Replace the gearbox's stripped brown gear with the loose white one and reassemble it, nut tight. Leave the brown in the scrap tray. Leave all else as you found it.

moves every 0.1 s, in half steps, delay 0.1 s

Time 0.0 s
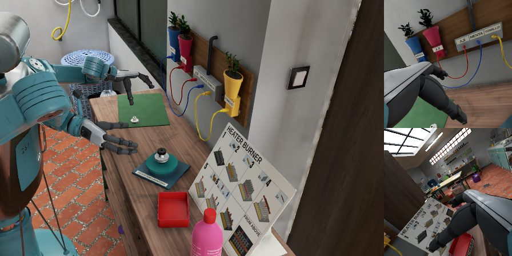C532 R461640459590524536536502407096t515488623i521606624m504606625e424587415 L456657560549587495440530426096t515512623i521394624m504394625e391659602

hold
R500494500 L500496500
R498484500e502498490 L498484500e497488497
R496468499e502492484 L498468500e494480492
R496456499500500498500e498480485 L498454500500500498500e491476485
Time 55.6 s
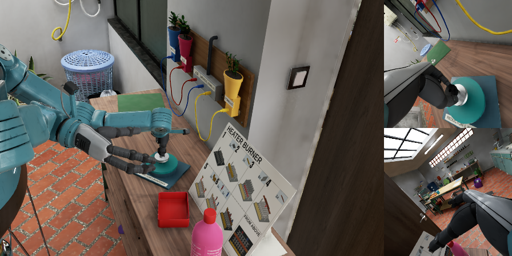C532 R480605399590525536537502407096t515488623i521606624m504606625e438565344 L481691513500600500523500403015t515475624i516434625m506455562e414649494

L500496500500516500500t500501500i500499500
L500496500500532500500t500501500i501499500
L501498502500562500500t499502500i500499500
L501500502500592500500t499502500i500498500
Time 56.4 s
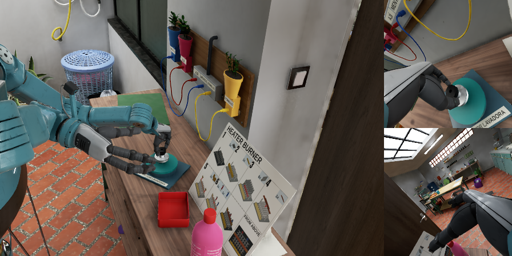C532 R480605399590525536537502407096t515488623i521606624m504606625e438565344 L481691513500600500443500418026t515483624i516427625m506456565e397655512

L501500498498612499500t500499500m500500505
L501500498498610499500
L500500500498606499500t500499500
L500500500498602499500m500500501
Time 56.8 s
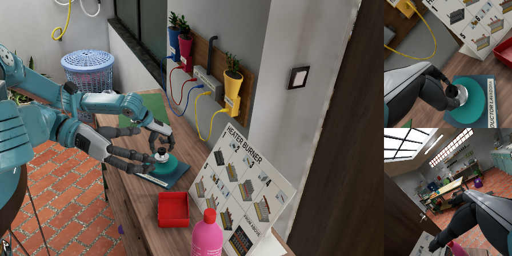C532 R480605399590525536537502407096t515488623i521606624m504606625e438565344 L481691512500600501401500484028t515483624i516424625m506457573e387648528

L501500502498598499500e525450529
L501500502498596501500
L501500502498598501500
L502500501498604499500
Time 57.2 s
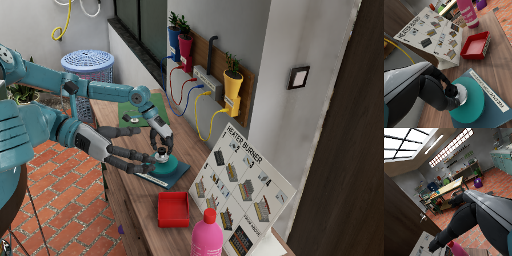C532 R480605399590525536537502407096t515488623i521606624m504606625e438565344 L481691512499600501415499553027t515483624i516424625m506457574e392638534

L501498498498602499500
L501498496500592500500
L499498498500566500500
L498498499500532500500
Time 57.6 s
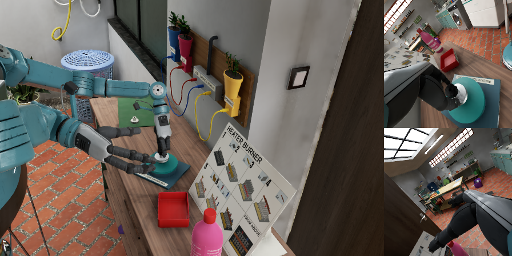C532 R480605399590525536537502407096t515488623i521606624m504606625e438565344 L481691512500600500470500595027t515483624i516424625m506457574e409633525

hold
L499502502
hold
hold
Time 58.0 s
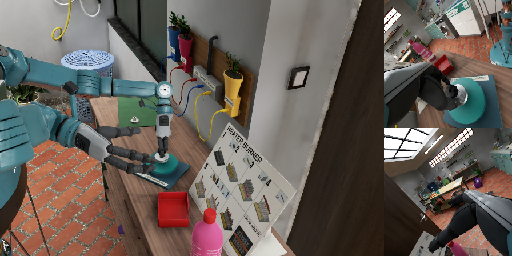C532 R480605399590525536537502407096t515488623i521606624m504606625e438565344 L481691512500600499483501599027t515483624i516424625m506457574e414631522

Lt500497500i500503500
L500500500t500495500i500505500
Lt500495500
Lt500495500i500505500
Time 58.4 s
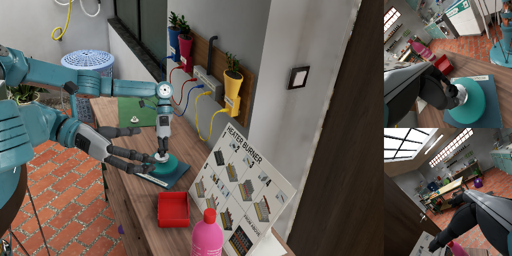C532 R480605399590525536537502407096t515488623i521606624m504606625e438565344 L481691512500600500483500599022t515480624i516428625m506457574e414631522

Lt500496500i500505500
Lt500496500i500505500
Lt500501500i500505500
Lt500495499i500505499
Lt501487497i501512497m500500497
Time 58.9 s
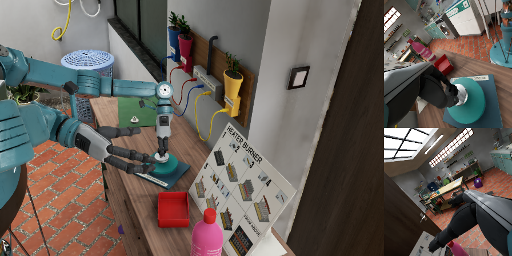C532 R480605399590525536537502407096t515488623i521606624m504606625e438565344 L481691512500600500483500599017t515477625i516433626m506457574e414631522

Lt502479494i503518493
L500500500500496500500t502479494i503519493m500500497
L500500500500474500500t502478494i503520493m500500497
L500500500500446500500m500500497
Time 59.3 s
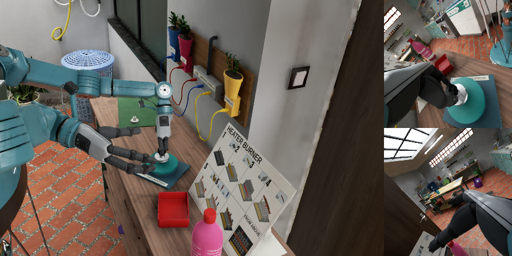C532 R480605399590525536537502407096t515488623i521606624m504606625e438565344 L481691512499600500480500598015t515475624i516434625m506457571e413631523

L499500502501420498500m500500497
L501500502501402498500m500500497
L499500502500398500500
L500500500498402499500m500500497
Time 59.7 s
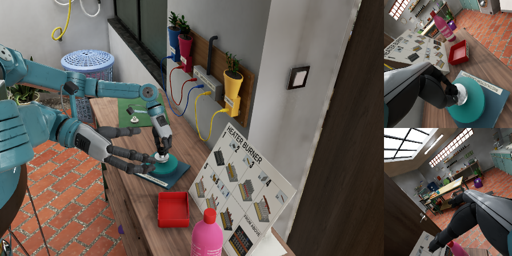C532 R480605399590525536537502407096t515488623i521606624m504606625e438565344 L481691512500600501429499570014t515475624i517434625m506456567e398637531

L500500500498402499500e454522509
L502500501499402498500
L502500501499400498500t503479494m500499498
L501498502500396500500
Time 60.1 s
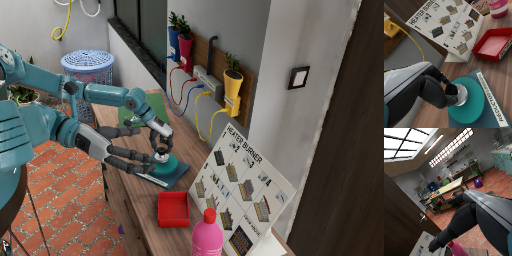C532 R480605399590525536537502407096t515488623i521606624m504606625e438565344 L481691512500600500400500508014t515475624i517434625m506456564e388642534

L499498502500392500500
L499500502500392500500
L500500500500392500500
L500498500501392502500
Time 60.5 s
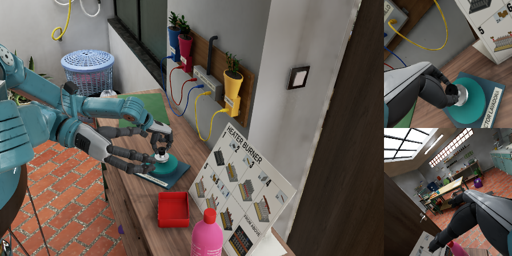C532 R480605399590525536537502407096t515488623i521606624m504606625e438565344 L481691513501600499422500437015t516475624i516434625m506455563e391651522

L500498500501392502500
L500498500501392502500
L500498500501402502500
L501498498501418502500
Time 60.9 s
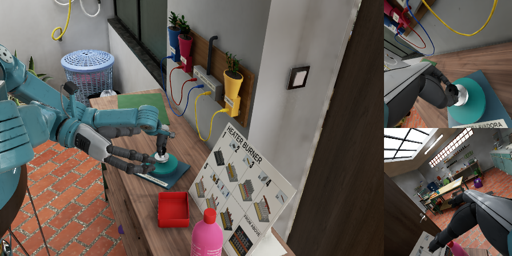C532 R480605399590525536537502407096t515488623i521606624m504606625e438565344 L481690513501600500488500401015t516475624i516434625m506455563e404654504

L501498498501444502500
L500500500499470502500
L500500500
L500500500500498500500
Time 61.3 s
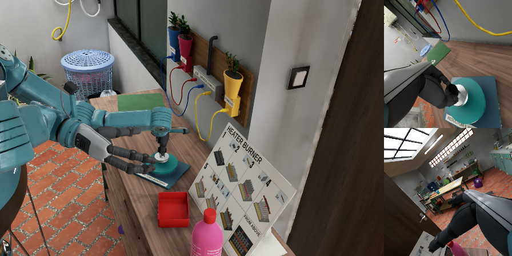C532 R480605399590525536537502407096t515488623i521606624m504606625e438565344 L481690513500600500523500403015t516475624i516434625m506455563e414649495

hold
hold
hold
L500488500
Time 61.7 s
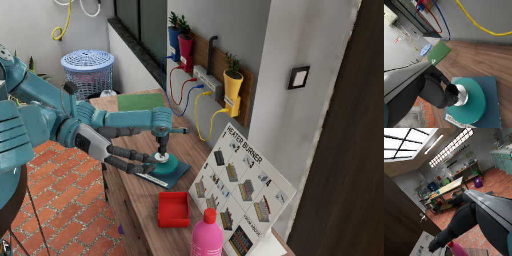C532 R480605399590525536537502407096t515488623i521606624m504606625e438565344 L481690513500600500523500403015t516475624i516434625m506455563e414649495

L499478498
L494478482500508500500e494508492
L488486466500518500500t503479494i502519494m500499500e480524472
L479500447500526500500e467536467
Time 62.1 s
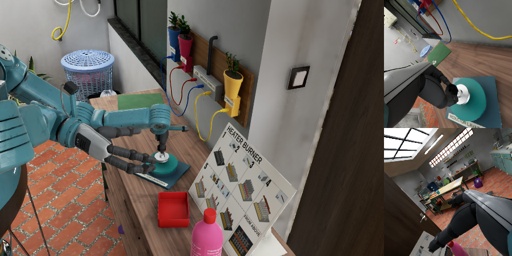C532 R480605399590525536537502407096t515488623i521606624m504606625e438565344 L480687511500600500519500402015t516475624i516434625m506455563e414650494

L474510435500532500500
L473516431502534501500
L476520432500536500500
L479526439499536502500
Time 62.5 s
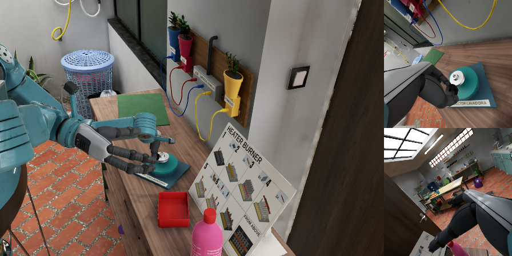C532 R480605399590525536537502407096t515488623i521606624m504606625e438565344 L475688497501600501496501400015t517475624i516434625m506455563e406657489

L481532447499536502500
L484540457500536500500
L486550465498536499500
L492558477498534499500
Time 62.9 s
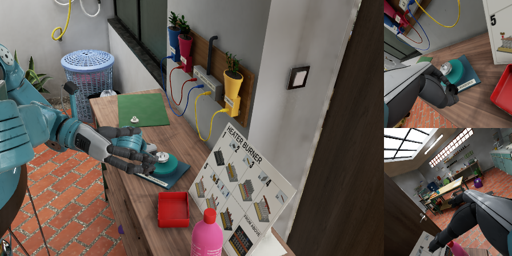C532 R480605399590525536537502407096t515488623i521606624m504606625e438565344 L471696487500600501470501405015t517475624i516434625m506455563e398662488

L495560486500532500500t501480494
L498554493500528500500
L499544498500522500500
L500532500500512500500
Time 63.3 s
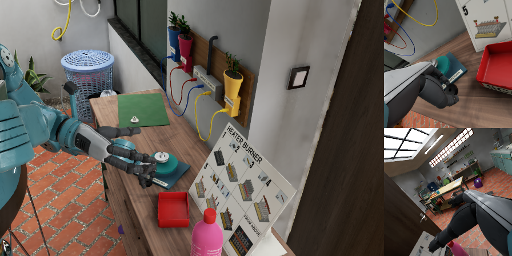C532 R480605399590525536537502407096t515488623i521606624m504606625e438565344 L470708484500600500450500414015t517475624i516434625m506455563e391665491

L500524500
L500518500
L500514500
L500508500
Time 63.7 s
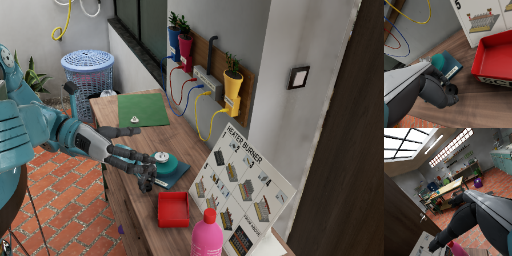C532 R480605399590525536537502407096t515488623i521606624m504606625e438565344 L470713484500600501447500415015t517475624i516434625m506455563e389666492

L500504500498500499500
hold
hold
Lt500485496i501515496
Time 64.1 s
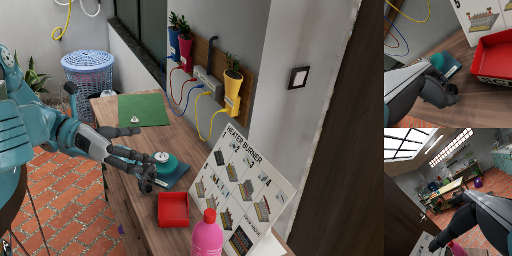C532 R480605399590525536537502407096t515488623i521606624m504606625e438565344 L470713484500600500447500415015t516475624i516434625m506455563e389666491

Lt500495499i500505499
Lt500501500i501500500
Lt500501500i501499500
Lt500501500i500498500
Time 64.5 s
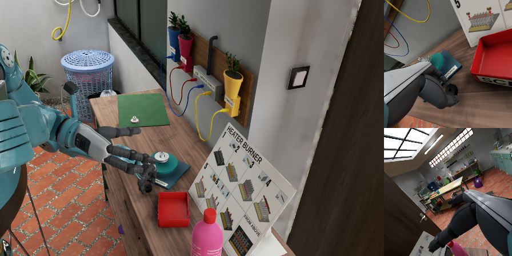C532 R480605399590525536537502407096t515488623i521606624m504606625e438565344 L470713484500600500447500415018t516476624i516432625m506455563e389666492

Lt500502500i500498500
Lt500505500i500494500m500501502
Lt500506500i500492500m500501505
Lt499504500i499491500m500500506
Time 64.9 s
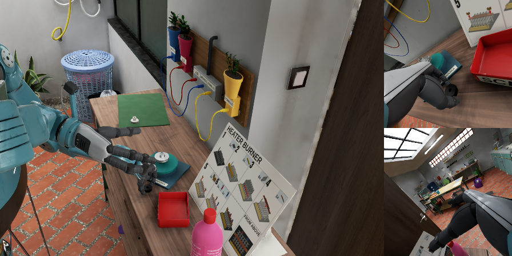C532 R480605399590525536537502407096t515488623i521606624m504606625e438565344 L470713484500600500447500415023t516480624i516429625m506455564e389666492

Li499493500m500500506
L500498500i499495500m500500505
L500488500m500501505e504498509
L499474502i500498500
